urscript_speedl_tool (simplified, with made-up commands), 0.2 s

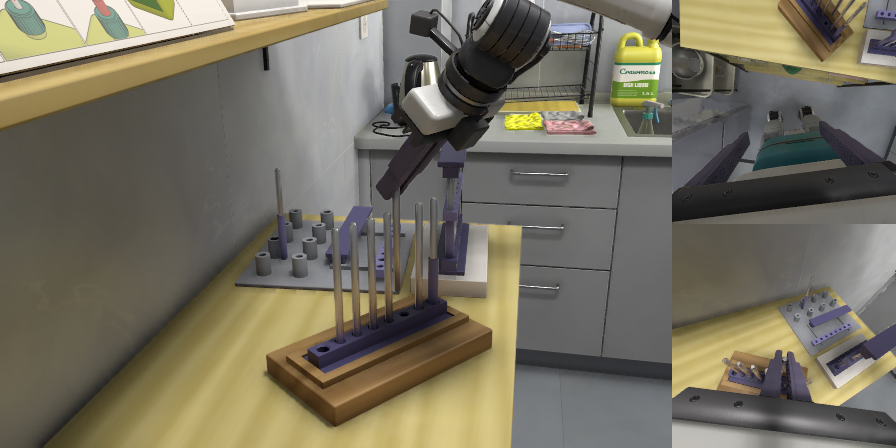R 61 260 827, -44 76 48, 74 0 68, 9. L 367 166 629, 0 100 0, -4 0 100, 128. Camera 493, -1 35 94, 100 4 0

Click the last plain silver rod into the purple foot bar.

right: speedl(in_tool([-0.089, 0.004, 0.016, 0.00, 0.00, 0.00]), a=5)
right: rq_move(255)
left: speedl(in_tool([0.000, 0.000, 0.000, 0.00, 0.00, 0.00]), a=5)
left: rq_move(0)
